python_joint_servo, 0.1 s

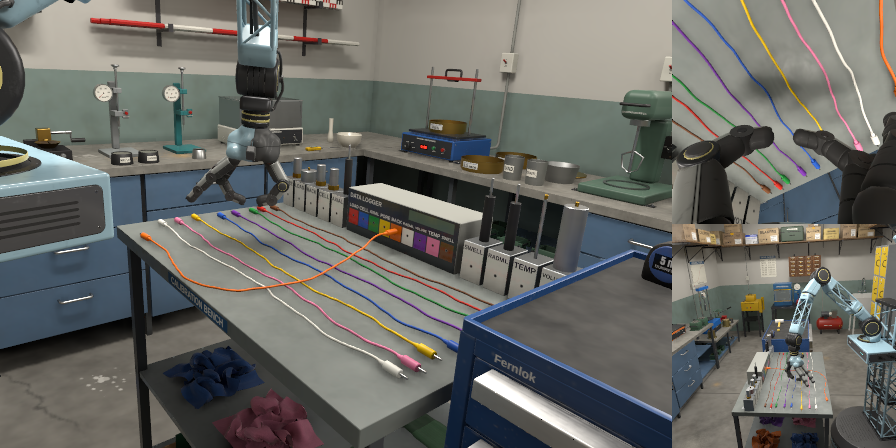R joints 11 41 33 114 -33 32 -89, 636 176 934, 1 8 -100, -67 74 6, 22, tips 0 -24 157, 30 124 157, 0 21 160, -30 124 157. Torso joints 575. Base. Camera -106 -686 1242, 74 61 -29, 65 -76 6
arm.servo_j([0.198, 0.724, 0.579, 1.996, -0.581, 0.556, -1.548])
arm.gripper.move(0.022)
arm.move_thumb(0.000, -0.024, 0.157)
arm.move_index(0.030, 0.124, 0.157)
arm.move_middle(0.000, 0.021, 0.160)
arm.move_ring(-0.030, 0.124, 0.157)
torso.move(0.575)
base.move(0.000, 0.000, 0.000)

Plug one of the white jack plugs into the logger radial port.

arm.servo_j([0.120, 0.732, 0.606, 1.997, -0.617, 0.588, -1.575])
arm.gripper.move(0.023)
arm.move_thumb(0.000, -0.024, 0.158)
